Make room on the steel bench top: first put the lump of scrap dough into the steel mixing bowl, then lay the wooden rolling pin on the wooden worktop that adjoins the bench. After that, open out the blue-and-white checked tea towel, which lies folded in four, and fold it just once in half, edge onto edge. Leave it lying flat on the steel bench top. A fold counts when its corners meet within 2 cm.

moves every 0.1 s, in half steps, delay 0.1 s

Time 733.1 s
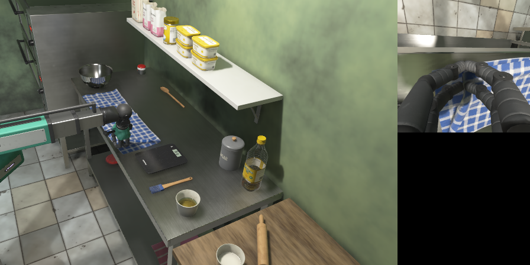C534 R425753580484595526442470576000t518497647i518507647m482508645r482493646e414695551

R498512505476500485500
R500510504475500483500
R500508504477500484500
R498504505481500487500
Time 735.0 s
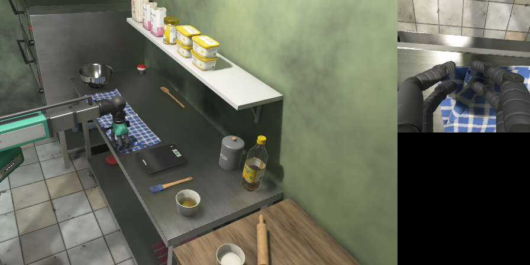C534 R425756581500600500440500580022t518481646i518519646m482519646r482481647e406695565

R519500474
R523500468
R524500465
R525500462502500499500
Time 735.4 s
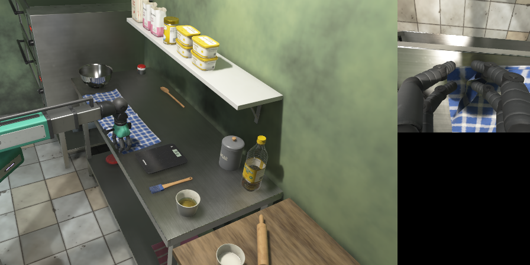C534 R429756576500600500440500580022t518481646i518519646m482519646r482481647e409695561

R524500465505500498500
R517500466515500493500
R511496466526500490500
R506490471533500490500
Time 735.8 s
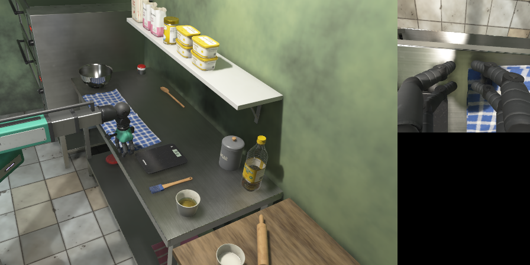C534 R434756569502600506440496580022t518481646i518519646m482519646r482481647e411695551

R505484473534500487500
R504480476534500487500
R503478479530500489500
R503486488517500494500
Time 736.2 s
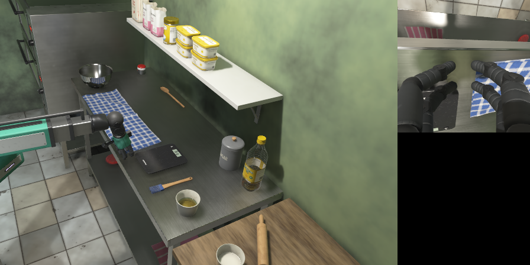C534 R435753563511594531439481577022t518481646i518519646m482519646r482481647e406695533

hold
hold
hold
R497490508511504500500t500495500i500505500m500504500r500495499
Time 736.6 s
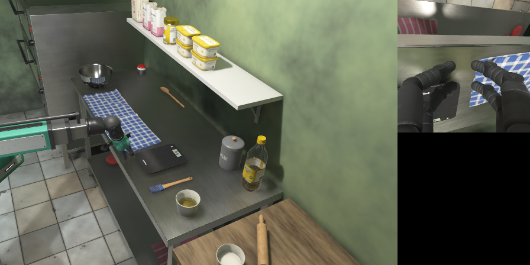C534 R436751562513591539438477575022t518481646i518519646m482519646r482481647e405695527

R494482520522508501500t500489500i500511500m500510500r500489499
R492472530530510504500m500510500r500490500
R490462542536512506500i500507500
R480460557536518512500
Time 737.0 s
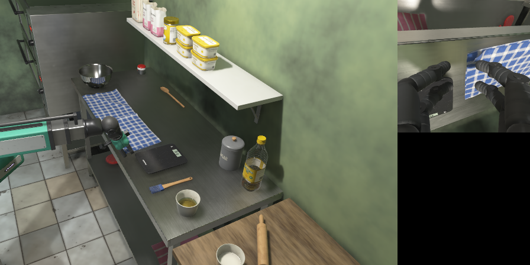C534 R435747566514585551442465574040t518472646i518527647m482527646r482473646e403695525

R469464571534522517500
R459472584529524524500
R454478593521524532500
R452482597518524534500
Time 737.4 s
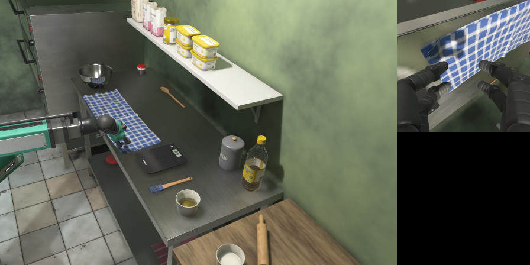C534 R428739582514572568460441570044t518470646i518530647m482530646r482471647e397695529

R450484597518524534500
R449484596517524536500
R450484597515522537500
R450486597512522536500
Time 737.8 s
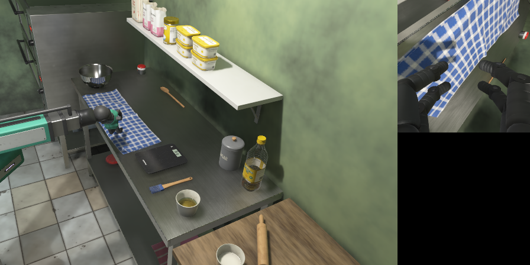C534 R417735604509566575492426566044t518470646i518530647m482530646r482470647e391695544

R449488596509524535500
R449492596506524537500
R448496598504524538500
R448500598501524537500
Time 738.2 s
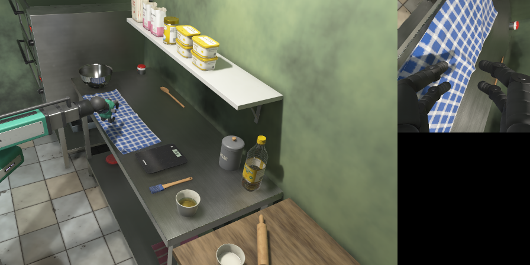C534 R405733626505563578525424560044t518470646i518530647m482530646r482470647e384695561

R447502596501524537500
R447502596501524537500
R447502596501524537500
R449502596501524537500
